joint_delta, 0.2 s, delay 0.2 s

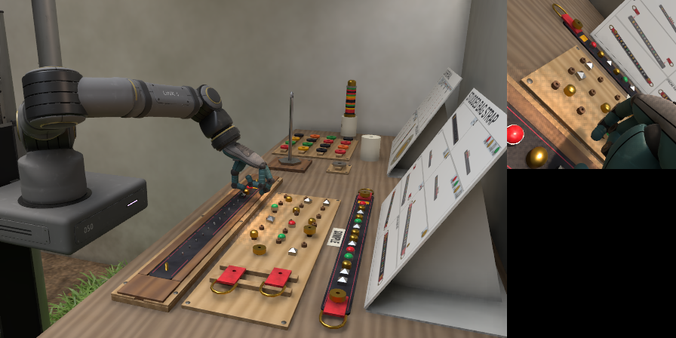R joints 50 71 92 124 -110 73 83, 469 131 812, 0 0 -100, 100 -2 0, 18, tips 14 19 91, 13 63 95, 5 36 63. Torso joints 433. Base. Camera 778 -742 1140, -32 91 -28, 94 33 1

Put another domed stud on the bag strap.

R412528450289499461399499t500500500i501497497m500500499 B500500500
